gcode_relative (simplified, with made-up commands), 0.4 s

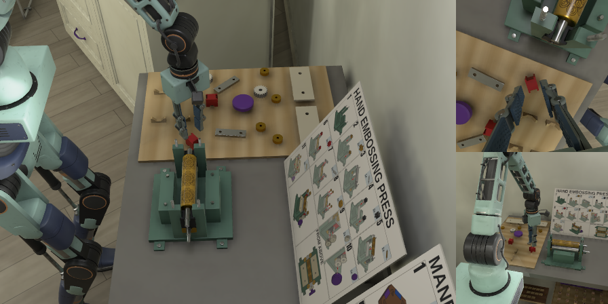R 466 -44 82, -1 0 -100, -80 -60 0, 34. Base. Camera 575 -966 1046, -1 65 -76, 100 -2 -3

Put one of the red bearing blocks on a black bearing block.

G91 G1 X0.2 Y1.9 Z-5.5 A0.2 B-0.1 C0.8 S34.0
